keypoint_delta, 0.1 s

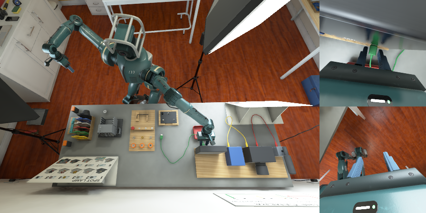R -741 906 706, 0 100 0, -83 0 56, 60. L 267 1085 152, 1 89 -45, -100 1 -1, 30. Base. Camera 1143, -4 92 38, 100 4 0

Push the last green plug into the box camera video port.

R500500500 L500489501 B500500500
